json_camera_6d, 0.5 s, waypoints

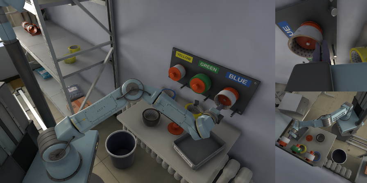R 402 77 830, 73 -43 53, -1 77 64, 3. Base. Camera 746, 1 -77 -63
{"arm": {"position": [0.402, 0.077, 0.830], "rotation": [0.681, 0.473, -0.559, -0.011, 0.770, 0.638], "gripper": 0.003}, "base": [0.000, 0.000, 0.000]}

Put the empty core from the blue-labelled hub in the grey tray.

{"arm": {"position": [0.365, 0.100, 0.804], "rotation": [0.678, 0.476, -0.560, -0.085, 0.808, 0.583], "gripper": 0.000}, "base": [0.000, 0.000, 0.000]}
